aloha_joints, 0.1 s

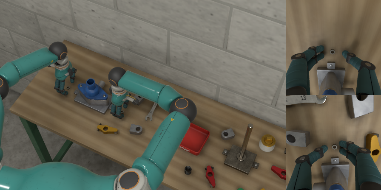R joints 103 52 -80 92 89 -80 -95, 536 -117 18, 0 0 -100, -92 38 0, 29, tips 0 -23 146, 12 22 147, -12 23 147. L joints 114 39 -99 57 -72 74 16, 639 130 17, 0 0 -100, 92 -38 -1, 46, tips 0 32 145, 12 -32 147, -12 -32 147. Torso joints 405. Base. Camera -470 -372 1677, 55 9 -83, 10 -99 -4
[1.992, 0.689, -1.723, 1.001, -1.261, 1.286, 0.287, 0.37, 0.000, 0.032, 0.145, 0.012, -0.032, 0.147, -0.012, -0.032, 0.147, 1.805, 0.903, -1.396, 1.604, 1.562, -1.405, -1.651, 0.23, 0.000, -0.023, 0.146, 0.012, 0.022, 0.147, -0.012, 0.023, 0.147, 0.405, 0.000, 0.000, 0.000]

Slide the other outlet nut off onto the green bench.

[2.027, 0.708, -1.713, 1.020, -1.252, 1.320, 0.294, 0.42, 0.000, 0.034, 0.145, 0.012, -0.035, 0.147, -0.012, -0.035, 0.147, 1.825, 0.927, -1.378, 1.626, 1.583, -1.431, -1.650, 0.22, 0.000, -0.023, 0.146, 0.012, 0.022, 0.147, -0.012, 0.022, 0.147, 0.405, 0.000, 0.000, 0.000]
